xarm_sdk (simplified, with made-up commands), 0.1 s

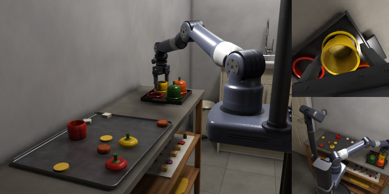R 554 -449 57, 0 1 -100, -33 -94 -1, 88. Base. Camera -5 1082 461, 38 -88 -28, -92 -39 -3
arm.set_servo_cartesian([554.1, -449.3, 56.6, -179.6, 0.3, -19.1])
arm.set_gripper_position(681)
base.move(0.0, 0.0, 0.0)

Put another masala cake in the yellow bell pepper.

arm.set_servo_cartesian([554.3, -449.5, 86.6, -179.6, 0.2, -19.1])
base.move(0.0, 0.1, 0.0)
